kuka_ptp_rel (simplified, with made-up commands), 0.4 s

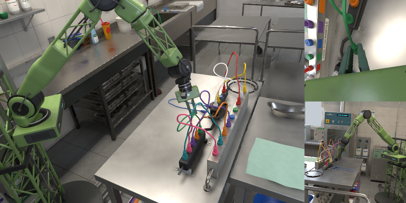R joints 13 45 104 -49 26 -47, 865 -274 116, 13 -38 -92, -96 17 -20, 14. Torso joints 774. Base. Camera 510 -1183 829, 14 84 -53, 96 -24 -12

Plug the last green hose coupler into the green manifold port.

PTP_REL {A1 -1.89, A2 -2.41, A3 1.45, A4 -29.74, A5 -2.36, A6 9.12}
GRIP(0.4)
